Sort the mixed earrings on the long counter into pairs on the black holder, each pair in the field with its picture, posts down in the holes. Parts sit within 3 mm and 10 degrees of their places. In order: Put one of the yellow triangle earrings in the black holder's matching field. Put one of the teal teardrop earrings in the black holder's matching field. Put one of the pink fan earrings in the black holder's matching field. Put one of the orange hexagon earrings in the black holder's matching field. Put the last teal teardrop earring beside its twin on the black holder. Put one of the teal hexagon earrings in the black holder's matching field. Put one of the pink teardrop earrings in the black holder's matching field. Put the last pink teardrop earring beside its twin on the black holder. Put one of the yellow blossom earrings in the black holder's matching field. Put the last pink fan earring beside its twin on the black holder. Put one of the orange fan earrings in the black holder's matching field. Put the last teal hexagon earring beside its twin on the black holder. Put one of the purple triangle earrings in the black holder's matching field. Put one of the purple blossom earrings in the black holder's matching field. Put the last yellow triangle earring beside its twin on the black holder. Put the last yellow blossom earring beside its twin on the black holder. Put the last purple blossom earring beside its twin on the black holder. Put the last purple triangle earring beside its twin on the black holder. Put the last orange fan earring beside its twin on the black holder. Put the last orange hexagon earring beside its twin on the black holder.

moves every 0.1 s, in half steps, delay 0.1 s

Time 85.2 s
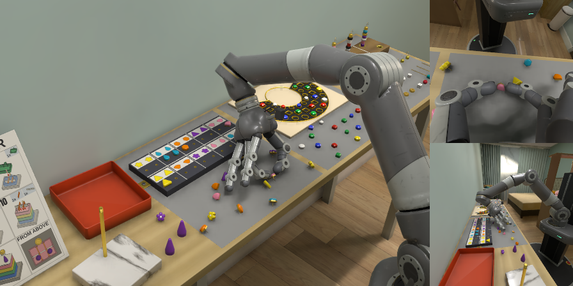C536 R544734533538572442427485434019t500478658i530625657m500520661r470624657e584648509

hold
Rt500505500m500494499
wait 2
Rt500504500m500495500
Rt500503500m500495500
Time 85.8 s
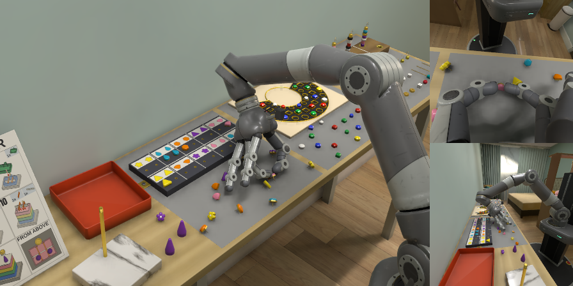C536 R544734533538572442427485434009t500482658i530625657m500515660r470624657e584648509

Rt500499499i500499501m500498499r500499501
R500500500t500500498i500495505r500495504
Ri500493506r500494505
Rt500503499m500497499r500494505
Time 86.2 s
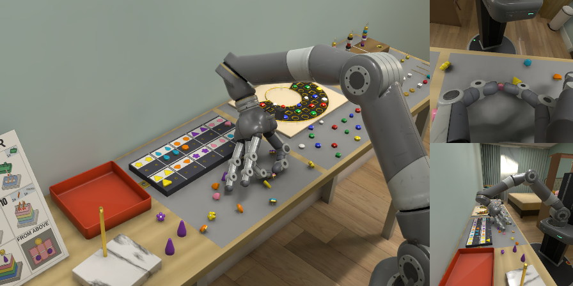C536 R544734533537572442427485433009t500482658i530624658m500513660r470623658e584648509

Ri500496503r500495504
Rt500502500i500496503r500495504
Ri500496503r500496503
R500494500i500496503
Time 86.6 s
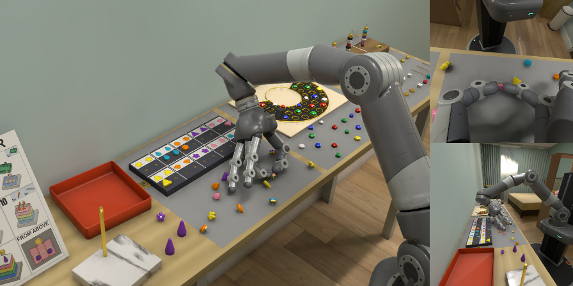C536 R544734533538572442427485433008t500482658i530617663m500514660r470616663e584648509

R500484500
R498464500502502502500
R492440505504506504500
R479436514515516511500
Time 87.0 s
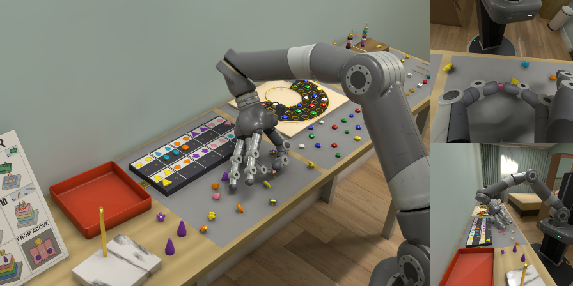C536 R544730534537573442427485434008t500482658i530614666m500513660r470614665e584646507

R460454527530532518500
R449474534540542521500
R441488537546544522500
R439496537550546522500
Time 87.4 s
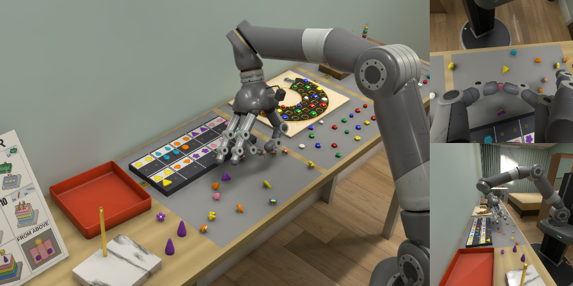C536 R536720539517587453416488448008t500482658i530613666m500513660r470614665e589639500

R437500538554546517500
R435504536555546513500
R437512536555544509500
R444520531549538506500
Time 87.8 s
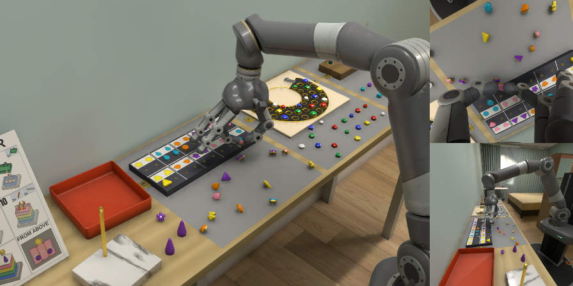C536 R521720548495599488403492476008t500482658i530613666m500513660r470614665e591630487

R462528519533524505500
R481532510518512502500
R494522504
R498512500e504500504
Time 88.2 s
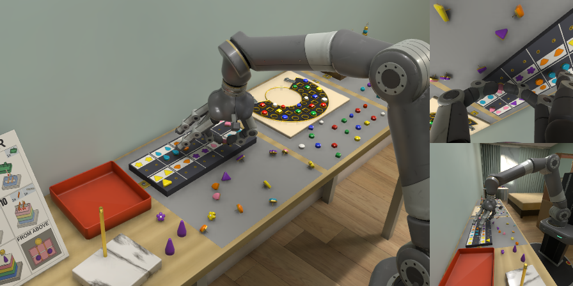C536 R513725554493599514400493495008t500482658i530613666m500513660r470614665e588628481

R502506500e506500503
R500504498e504500500
hold
hold
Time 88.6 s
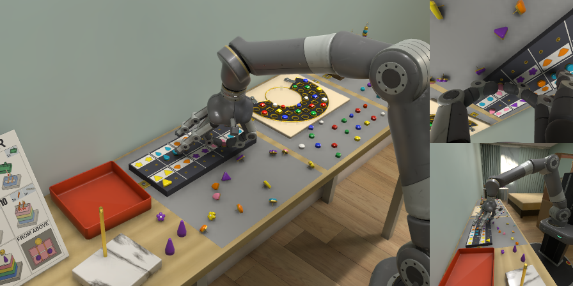C536 R512727554493599516400493495008t500482658i530613666m500513660r470614665e589628481

R502498502
hold
R500502500502492504500
R500504500506482505500
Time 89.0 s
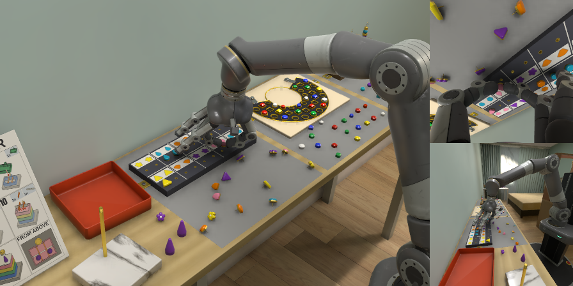C536 R513727554493598516400493494008t500482658i530613666m500513660r470614665e589628481

R502504500507476507500
R502506498507476507500
R502508500504484506500
R500510498
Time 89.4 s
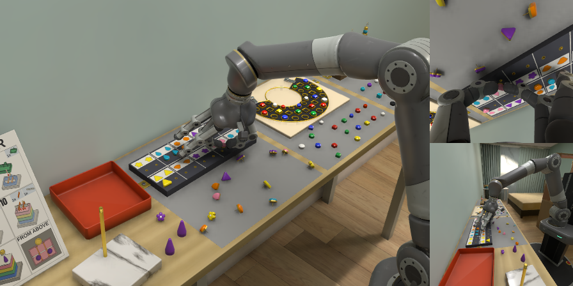C536 R513728554485597518403489478008t500482658i530613666m500513660r470614665e593627480

R500512500
R498510500500500500500
hold
R500502500
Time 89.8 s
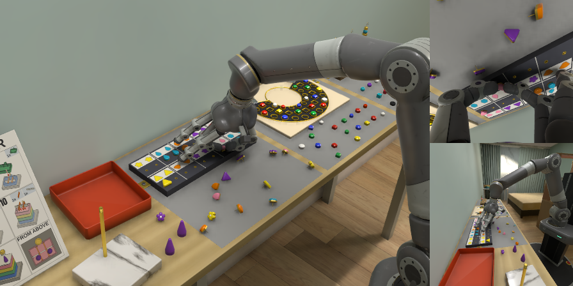C536 R512730554483597519404488475008t500482658i530613666m500513660r470614665e593627480

hold
hold
Rm500497498r500499501
Rt500501500m500499499
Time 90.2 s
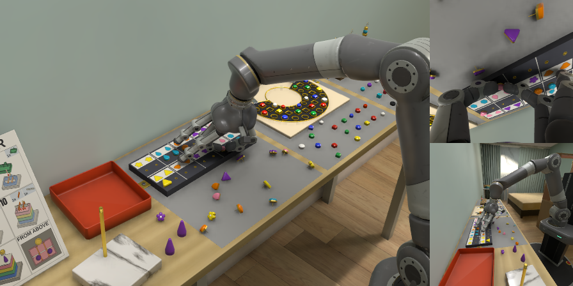C536 R512731554483597519404488475008t500482658i530613666m500513660r470614665e593627480

Rt500499500m500501500r500500499
Rt500498500m500502500r500500499
Rt500496500m500504500r500501499
Ri500505497m500506500r500505497
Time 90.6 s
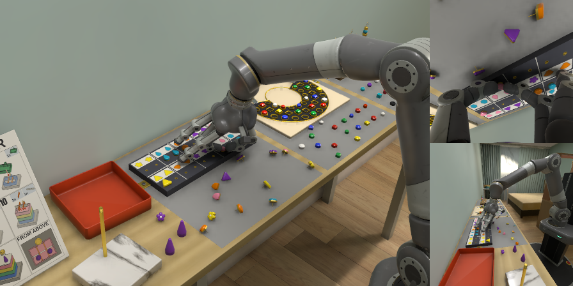C536 R512731554483597519404488475009t500481658i530613666m500514660r470613666e593627480

Ri500508494r500508495
Ri500508493m500503500r500508494
Ri500506495r500506495
R500494500i500504496
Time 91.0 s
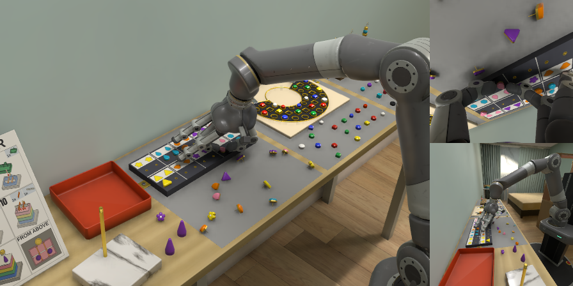C536 R512731554483597519404488475018t500478658i530620661m500519660r470622660e593627480

R500484500r500504496
R510466501496502500500i500501499
R522450504490508499500
R551454512476520498500i500503497r500505496
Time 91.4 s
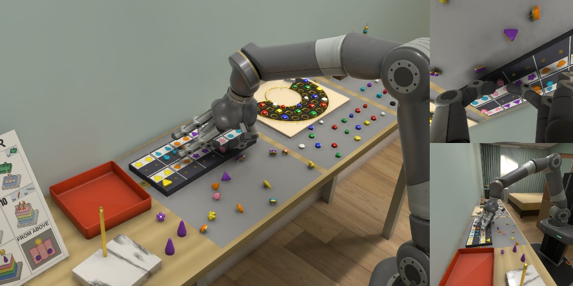C536 R513727554483597518404488476018t500478658i530620661m500520660r470621660e594626479

R584470517458532500500i500504496
R604488521448538504500r500503497
R610498521445540509500
R610510519447540515500
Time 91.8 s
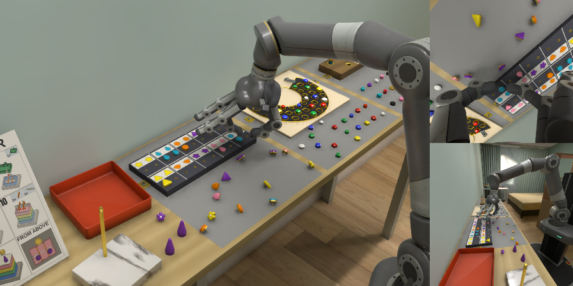C536 R530719556484599495401484501019t500478658i530621660m500520660r470625657e598627483

R608522519449538518500
R586530515461528515500
R553536510477518510500i500505496
R524530502488508505500
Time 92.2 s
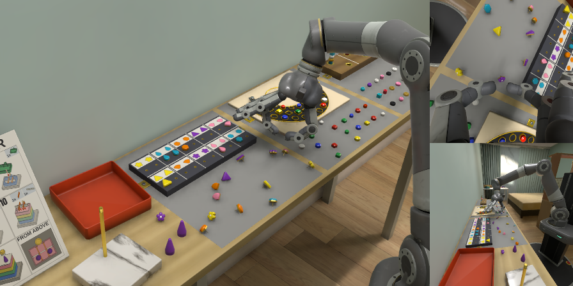C536 R552723560467589468408478533019t500478658i530621660m500520660r470625657e607631494

R510518499i500503497
hold
R500502500500500498500
hold
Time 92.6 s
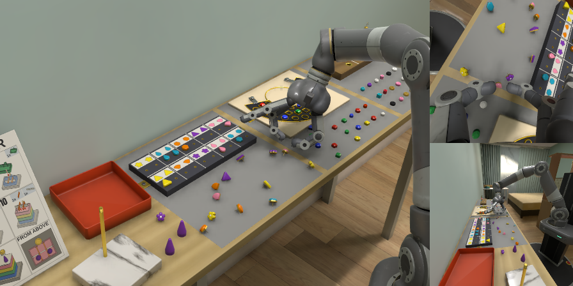C536 R555727560464586464410478538019t500478658i530625657m500520660r470625657e608632497

hold
R498510498
R498520498500502500500
R498524500
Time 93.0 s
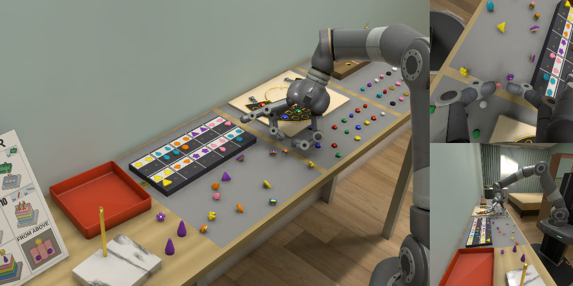C536 R555728560464586464410478538019t500478658i530625656m500520660r470625657e608633497

R500520500
R500516500
R500512500
R500506498
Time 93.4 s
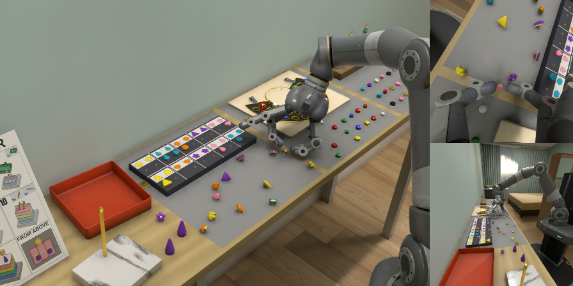C536 R554733560464586464410479539019t500478658i530625656m500520660r470625657e608634499

R500504500
hold
hold
hold
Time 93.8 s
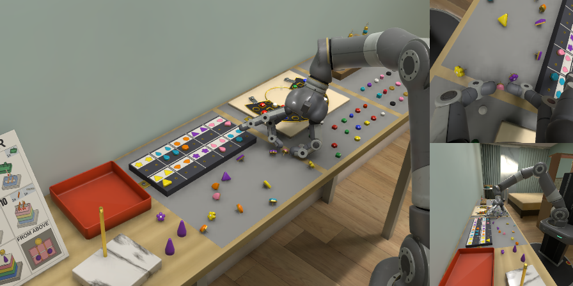C536 R554734560464586464410479539019t500478658i530625656m500520660r470625657e608634499

Rt500505500m500495500
hold
Rt500505500m500495500
Rt500504500m500495500
Rt500504500m500495500
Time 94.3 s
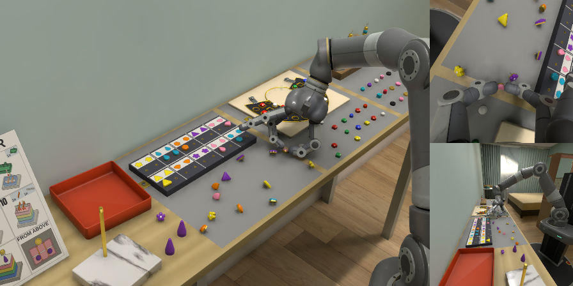C536 R554734560464586464410478539010t500482658i530625656m500515660r470625657e608634499

Rt500499499m500499499
Rt500500498i500496503m500497497r500497503
Ri500493506r500493506
Rt500502499i500493506m500496499r500493506
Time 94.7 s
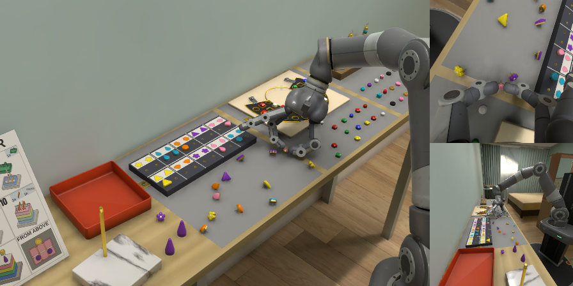C536 R554734560464586464410478539008t500482658i530624657m500514660r470625657e608634499

Ri500494505
Ri500494504r500496503
Rr500496503
R500498500
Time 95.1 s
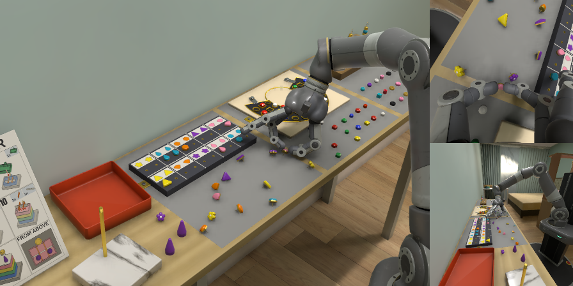C536 R554734560464586464410478539008t500482658i530616664m500513661r470618663e608634499

R500490498i500499501r500496503
R498476498
R490450499506498496500
R474432500515492491500
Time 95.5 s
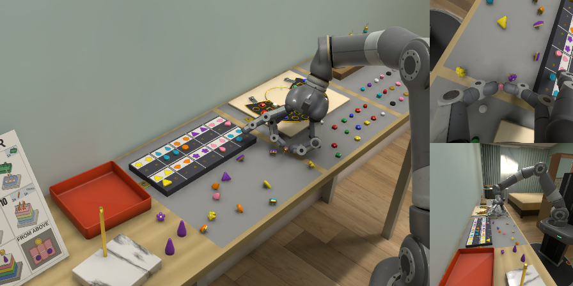C536 R554731560464586465410478539008t500482658i530614666m500513661r470614666e608633498

R444442499531482483500
R417466497546474478500
R405484496556470477500
R405496494561470481500
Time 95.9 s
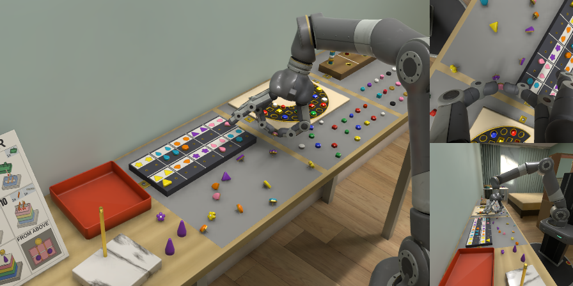C536 R543720560478596482404482523008t500482658i530613666m500513661r470613666e602628488

R407512496563468487500
R411522498560468493500
R436528497544476496500
R464532497526486500500
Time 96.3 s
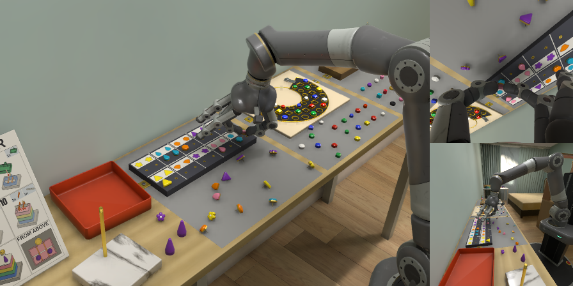C536 R523722560488597522401490493008t500482658i530613666m500513661r470613666e596625476

R486524499512492501500
R496514498
hold
hold
